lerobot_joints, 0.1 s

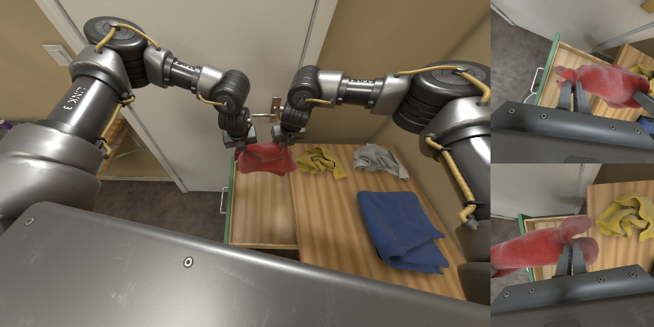R joints 93 6 -103 88 -75 -11 152, 578 -45 1026, 27 1 -96, 32 -94 8, 5. L joints 98 17 -109 111 -70 -16 22, 523 109 1028, 30 -4 -95, 31 -94 14, 7. Torso joints 850. Base. Head 12 56. Camera 120 14 1534, 55 12 -83, 21 -98 0
{"right_j1.pos": 93.5, "right_j2.pos": 6.2, "right_j3.pos": -102.8, "right_j4.pos": 87.9, "right_j5.pos": -74.6, "right_j6.pos": -11.5, "right_j7.pos": 152.0, "right_grip.pos": 4, "left_j1.pos": 97.9, "left_j2.pos": 16.9, "left_j3.pos": -109.0, "left_j4.pos": 110.9, "left_j5.pos": -70.1, "left_j6.pos": -16.1, "left_j7.pos": 22.2, "left_grip.pos": 6, "t1.pos": 850.0, "forward.pos": 0.0, "left.pos": 0.0, "turn_left.pos": 0.0, "pan.pos": 12.0, "tilt.pos": 56.1}

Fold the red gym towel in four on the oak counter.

{"right_j1.pos": 98.5, "right_j2.pos": 6.2, "right_j3.pos": -105.1, "right_j4.pos": 89.2, "right_j5.pos": -73.6, "right_j6.pos": -2.3, "right_j7.pos": 149.1, "right_grip.pos": 0, "left_j1.pos": 102.4, "left_j2.pos": 16.1, "left_j3.pos": -108.9, "left_j4.pos": 114.0, "left_j5.pos": -69.9, "left_j6.pos": -8.3, "left_j7.pos": 30.7, "left_grip.pos": 6, "t1.pos": 850.5, "forward.pos": 0.0, "left.pos": 0.0, "turn_left.pos": 0.0, "pan.pos": 12.1, "tilt.pos": 55.9}
